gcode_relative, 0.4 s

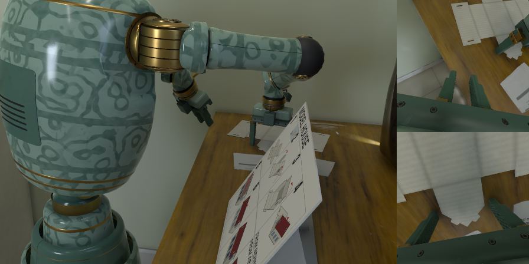R 535 -227 12, 0 0 -100, 36 -93 0, 97. L 415 -68 78, 56 -6 -82, -11 -99 0, 26. Base. Camera -558 -959 566, 68 64 -37, 69 -72 3

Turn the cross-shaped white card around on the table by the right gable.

T1 G91 G1 X-0.9 Y0.1 Z1.1 A0.0 B0.0 C0.0 S75.4
